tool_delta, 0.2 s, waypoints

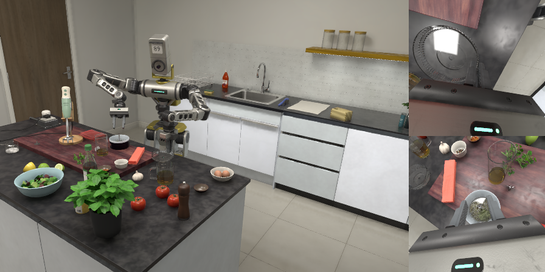R -501 671 1870, 7 73 -68, -100 0 -10, 44. L -180 761 1740, 0 100 0, 55 0 84, 6. Base. Camera 831, 1 36 93, 100 -3 0

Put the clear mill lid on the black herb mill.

R500500500 L500500465500501500494 B500500500
